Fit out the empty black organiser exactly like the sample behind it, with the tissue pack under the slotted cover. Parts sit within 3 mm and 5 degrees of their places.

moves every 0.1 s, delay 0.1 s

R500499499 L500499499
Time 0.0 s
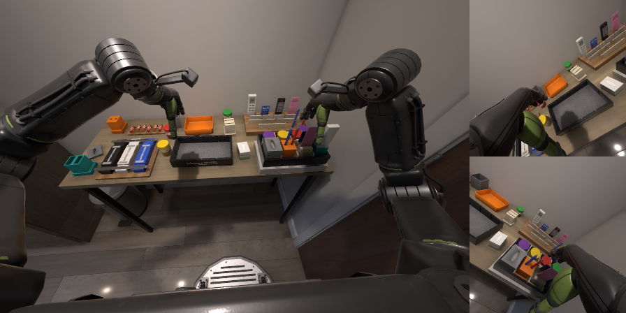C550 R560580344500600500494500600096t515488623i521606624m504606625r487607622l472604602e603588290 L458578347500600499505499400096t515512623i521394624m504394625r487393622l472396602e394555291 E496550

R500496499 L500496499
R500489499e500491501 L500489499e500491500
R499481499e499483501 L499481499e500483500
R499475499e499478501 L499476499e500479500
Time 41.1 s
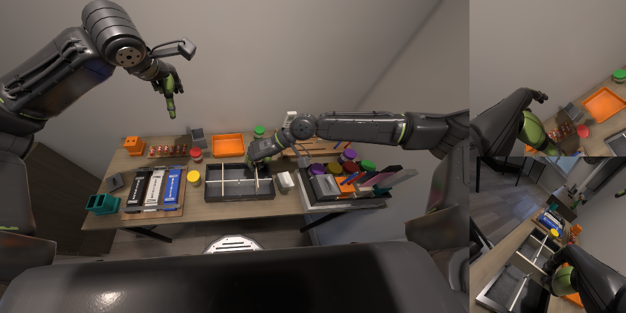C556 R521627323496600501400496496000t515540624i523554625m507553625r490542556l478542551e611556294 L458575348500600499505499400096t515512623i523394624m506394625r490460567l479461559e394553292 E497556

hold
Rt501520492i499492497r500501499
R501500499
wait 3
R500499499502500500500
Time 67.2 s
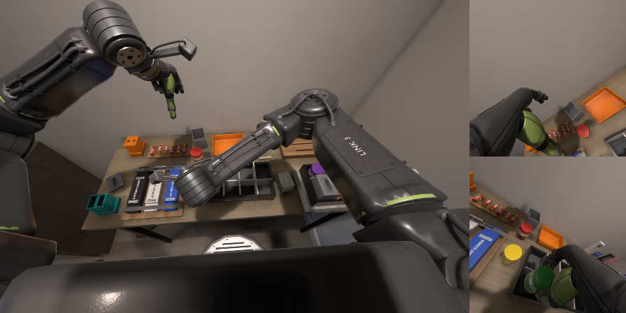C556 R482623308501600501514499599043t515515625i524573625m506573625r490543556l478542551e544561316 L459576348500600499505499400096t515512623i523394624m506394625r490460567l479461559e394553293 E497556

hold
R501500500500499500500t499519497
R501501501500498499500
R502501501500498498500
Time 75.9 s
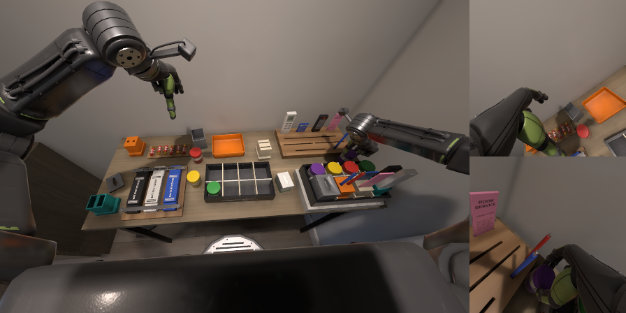C556 R628639347501600500598499520044t515517624i524575625m506576625r490541562l479539556e625558275 L458576348500600499505499400096t515512623i523394624m506394625r490460567l479461559e393553292 E497556

R498458499i499491499r500500497l500500498e504485494
R493452499500498500500
R486451499500496500500m500491498r500501497l500501498
R475457498500493500500
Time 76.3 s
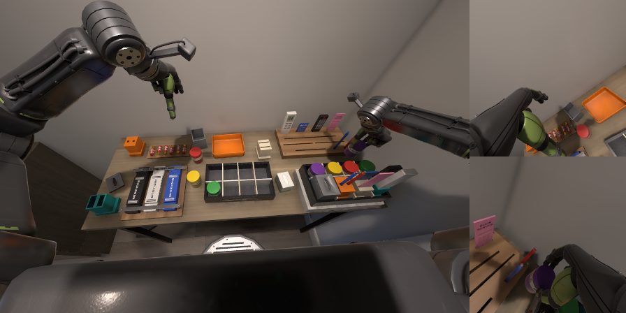C556 R626621347501600500598499521044t515516624i524575625m506575625r490540559l479539554e627553271 L458576348500600499505499400096t515512623i523394624m506394625r490460567l479461559e393553292 E497556

R464465497500490500500
R456479496499488500500r499501498l500501499
R449489496499486500500
R447495495500485501500e492495514
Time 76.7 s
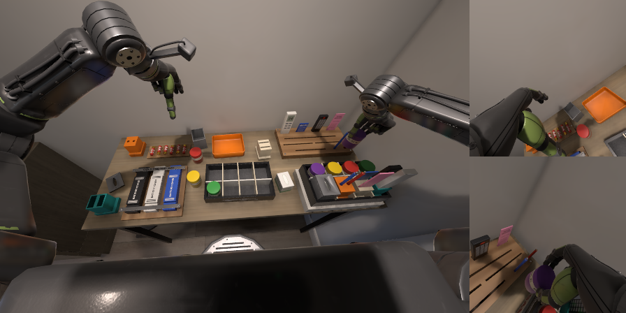C556 R612607347501600500594499535044t515516624i524575625m506575625r490541557l479540552e627550271 L458576348500600499505499400096t515512623i523394624m506394625r490460567l479461559e393553293 E497556

R448499493500486501500
R448500489500486500500
R450500486500486500500
R451500482500487501500
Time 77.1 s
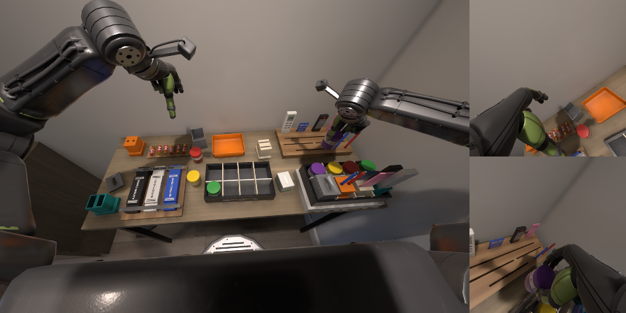C556 R589606344501600500584499554044t515516624i524575625m506575625r490542556l478541551e624548277 L458575348500600499505499400096t515512623i523394624m506394625r490460567l479461559e394553293 E497556

R452500479500488501500e488499518
R453500475500489500500e485497521
R455500473500489500500e485497521
R456500471500489500500
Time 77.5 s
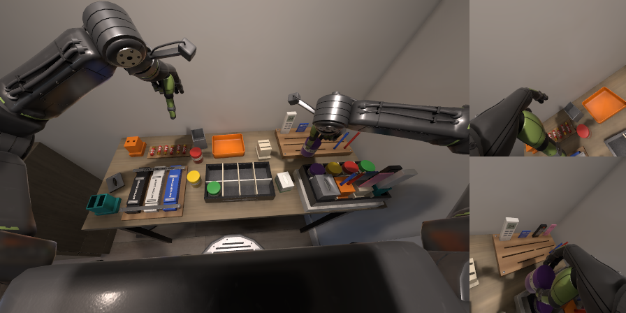C556 R570607337500600501574499568044t515516624i524575625m506575625r490542556l478541551e619549286 L458576348500600499505499400096t515512623i523394624m506394625r490460567l479461559e393553293 E497556

R457499470500490500500
R457500470500490500500e470496529
R457501470500489500500e462483531
R457503471500489501500e456476530
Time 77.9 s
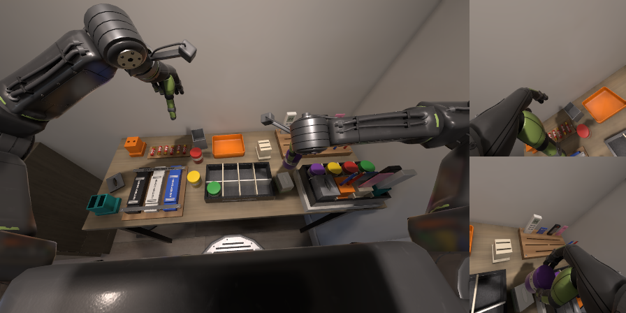C556 R548608323501600501560498580044t515516624i524575625m506575625r490542556l478541551e608549297 L458576348500600499505499400096t515512623i523394624m506394625r490460567l479461559e393553292 E497556

R460508472499491501500e450476528
R470519478499493500500t500518497r500501500l500501499e454489523
R480529486500495500500e466509517
R491528493
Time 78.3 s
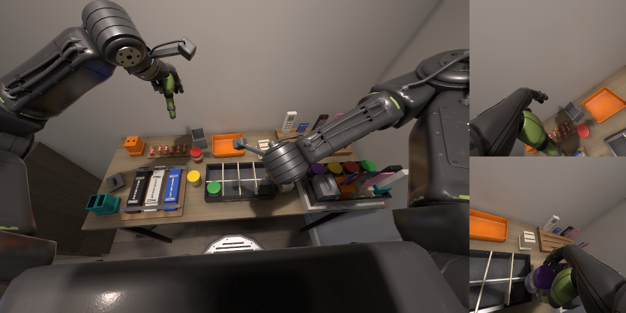C556 R532612312501600501548498588044t515516624i524575625m506575625r490542556l478541551e587540310 L458575348500600499505499400096t515512623i523394624m506394625r490460567l479461559e394553293 E497556

R498521497
R501510499
R501502499
hold
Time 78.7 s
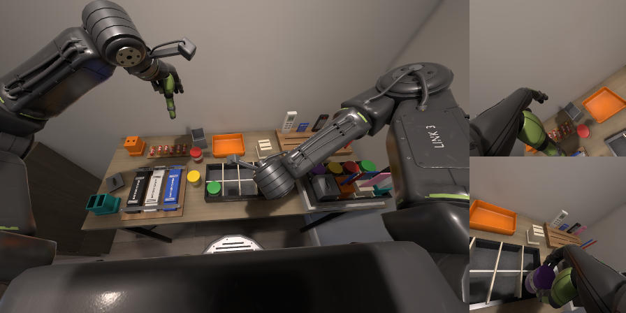C556 R529622310500600501547498588044t514516624i524575625m506575625r490543556l478542551e582546313 L458575348500600499505499400096t515512623i523394624m506394625r490460567l479461559e394553292 E497556

hold
hold
hold
R502500499
hold
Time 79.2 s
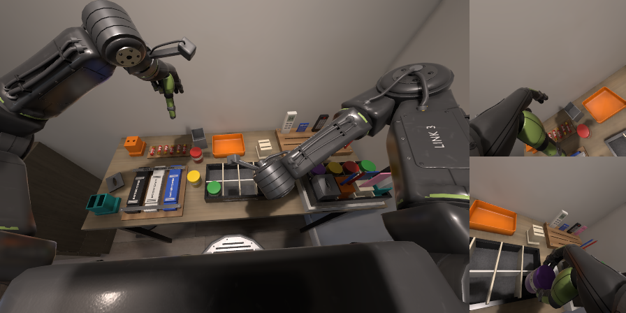C556 R529622310500600501547499588044t514516624i524575625m506575625r490543556l478542551e582546313 L458575348500600499505499400096t515512623i523394624m506394625r490460567l479461559e394553292 E497556

hold
hold
R501502499
R502504499501501501500
R501504499
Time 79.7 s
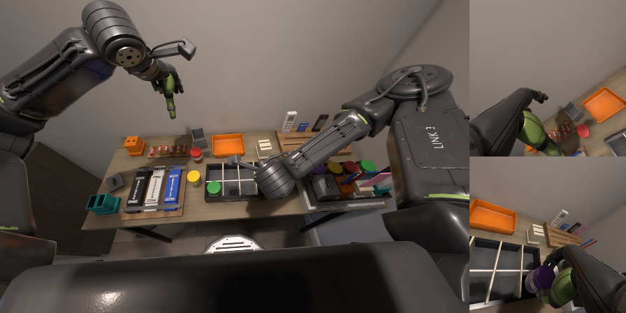C556 R530623310500600502547499588044t514516624i524575625m506575625r490543556l478542551e583547313 L458575348500600499505499400096t515512623i523394624m506394625r490460567l479461559e394553293 E497556

R501503499
R500503499
R500505499
R500509499
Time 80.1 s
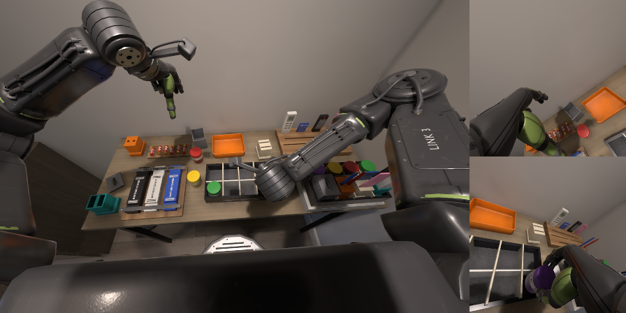C556 R530625310500600502547498588044t514516624i524575625m506575625r490543556l478542551e583549313 L458575348500600499505499400096t515512623i523394624m506394625r490460567l479461559e394553293 E497556

R501514499
R500518499
R500520498e496511502
R501518499t502518497i499490498e495509501
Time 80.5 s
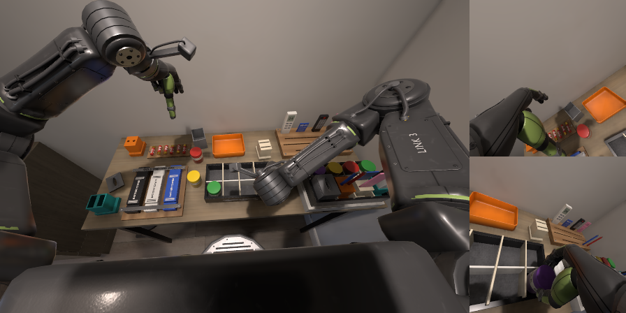C556 R530633310500600502547498588044t514516624i524575625m506575625r490543556l478542551e582554313 L458575348500600499505499400096t515512623i523394624m506394625r490460567l479461559e394553293 E497556

R501514499e497509500
R500507499e499505500
hold
hold
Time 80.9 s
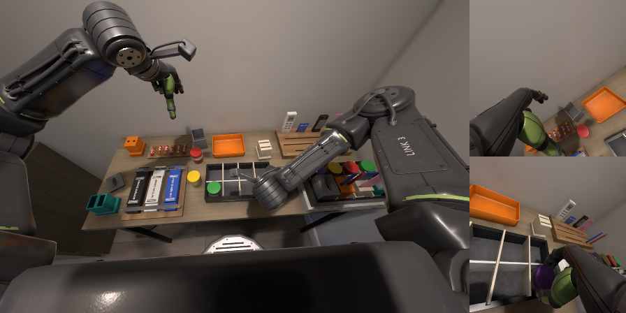C556 R530638310500600502547498588044t515516624i524575625m506575625r490543556l478542551e580558313 L458576348500600499505499400096t515512623i523394624m506394625r490460567l479461559e394553292 E497556

hold
Rt501513499i499493499m500494499 L493498494t500494501i501510501m500507500
Rt500504500i500498500m500498500 L483498487t500488501i501515501m500512500
R500498499t500499500i500501500m500501500 L473507480500499500500t500487501i500514500m500512500
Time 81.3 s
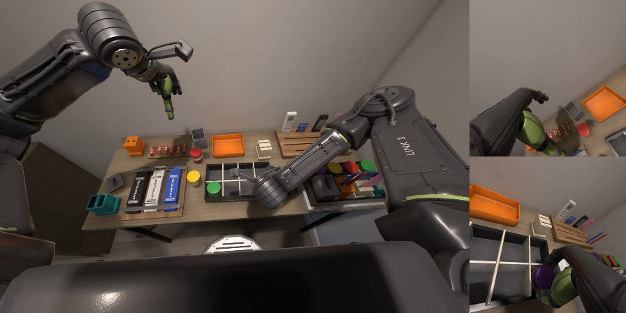C556 R530638310500600502547498588044t515516624i524575625m506575625r490543556l478542551e580557313 L456576347500600499505499400095t515509624i524401625m506398625r490460567l479461559e392553291 E497556

R500497499t500497500i500504500m500504500 L465517475t500487500i500504500m500512500
R500488499t500495500i500506500m500506500 L461522473500499500500t500495500i500504500m500505500
R502479500t500495500i500507500m500507500r500498504l500499501 L461523472500499500500t500496500m500505500
R513475506500498500500t500497500m500504500r500499504l501498505 L461523472500499500500t500495500m500501500r500499499
